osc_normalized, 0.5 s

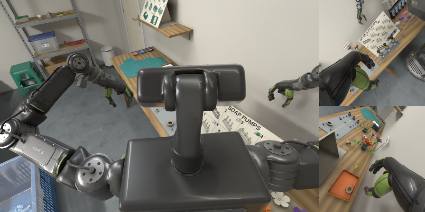R 449 -505 278, 1 -1 -100, 92 40 0, 49, tips 15 15 124, 24 79 126, 6 78 125, -10 40 66, -22 39 60. L 379 219 406, 0 0 -100, -16 99 0, 41, tips 15 -19 124, 23 -75 126, 7 -75 126, -10 -41 66, -21 -39 59. Base. Camera -184 35 849, 76 4 -65, -3 -100 -9

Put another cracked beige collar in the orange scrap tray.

[0.214, 0.659, 0.190, 0.005, 0.003, -0.307, -0.06, 0.000, 0.000, 0.000, 0.000, 0.000, 0.000, 0.000, 0.000, 0.000, 0.000, 0.000, 0.000, 0.000, 0.000, 0.000, 0.002, 0.002, -0.001, 0.000, 0.000, 0.000, 0.15, 0.000, 0.000, 0.000, 0.000, 0.000, 0.000, 0.000, 0.000, 0.000, 0.000, 0.000, 0.000, 0.000, 0.000, 0.000, 0.000, 0.000, 0.000]
